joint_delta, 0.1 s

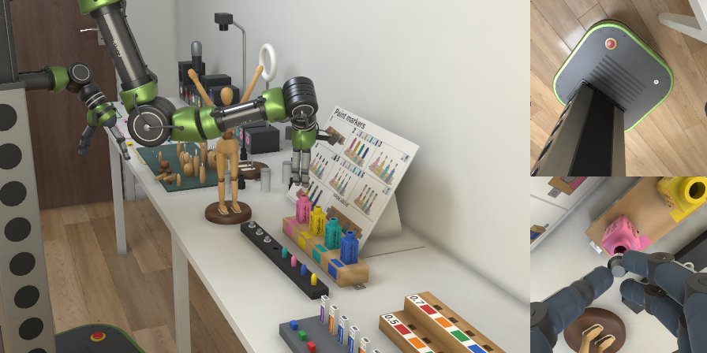R joints 42 12 95 41 -97 108, 477 -475 152, 2 3 -100, -78 -63 -3, 5, tips 0 -13 145, 12 11 147, -12 8 146. L joints -2 -43 132 34 -67 119, 236 160 101, 0 0 -100, 57 -82 0, 126, tips 0 75 145, 12 -74 147, -12 -74 147. Torso joints 687. Base. Camera -507 -1597 697, 57 74 -34, 79 -61 1

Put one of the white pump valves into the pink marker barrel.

R499494503495509492497t500502499i500498499m500500500 B500500500
